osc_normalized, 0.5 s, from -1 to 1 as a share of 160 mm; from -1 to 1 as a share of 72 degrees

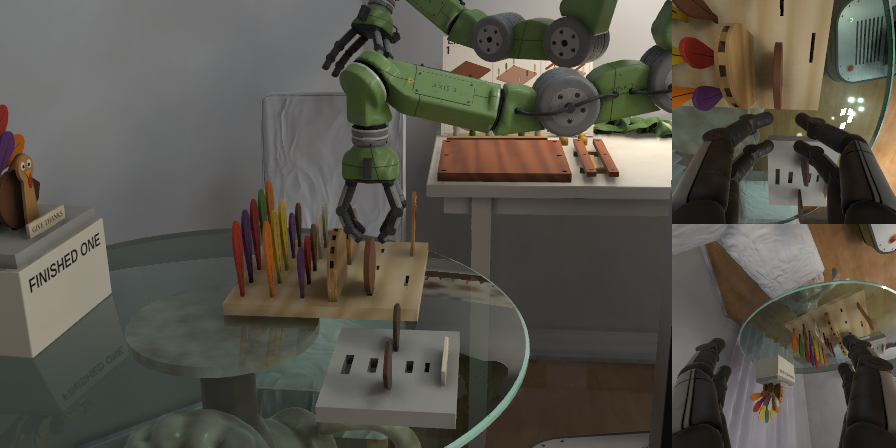R 540 -440 330, 40 39 -83, -69 72 0, 126, tips 18 -74 147, 18 74 147, -18 74 147, -18 -74 147. L 564 139 156, 1 0 -100, -98 20 -1, 23, tips 18 20 146, 18 -20 147, -18 -20 146, -18 20 147. Base. Camera 687 1546 651, -4 -95 -32, -100 6 -3

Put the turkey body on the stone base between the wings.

[0.000, 0.000, 0.000, 0.000, 0.000, 0.000, -1.00, 0.000, 0.000, 0.000, 0.000, 0.000, 0.000, 0.000, 0.000, 0.000, 0.000, 0.000, 0.000, -0.004, -0.316, -0.079, 0.006, 0.001, 0.000, 0.63, 0.000, 0.000, 0.000, 0.000, 0.000, 0.000, 0.000, 0.000, 0.000, 0.000, 0.000, 0.000, 0.000, 0.000, 0.000]
